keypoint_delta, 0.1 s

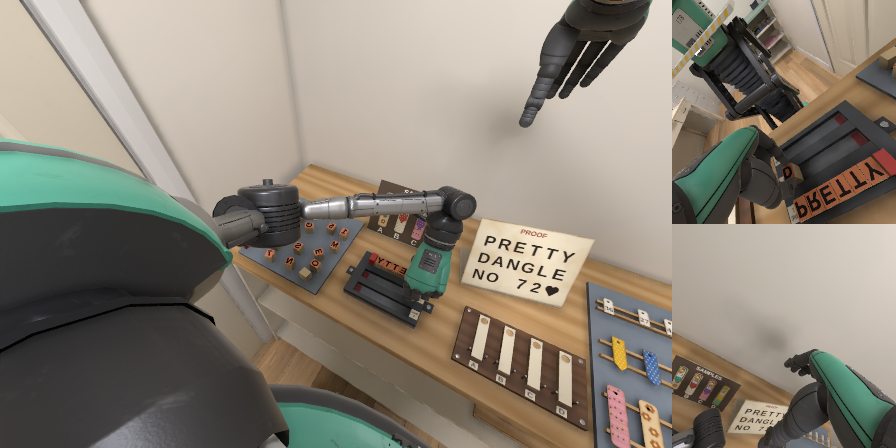R 281 165 376, 0 100 0, 60 0 80, 96, tips 15 -12 123, 21 106 124, 4 106 125, -13 107 122, -28 104 102. L 158 539 281, 6 100 7, 48 -9 87, 9, tips 14 -29 124, 15 -63 125, 6 -45 63, -11 -43 56, -22 -42 51. Base. Head 37 46. Camera 1390, -2 74 67, 100 3 0

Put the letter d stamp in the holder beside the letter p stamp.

R500500500 L509504510484503476493498492t501486496i502513495m500500500r500500500l501501500 B500500500
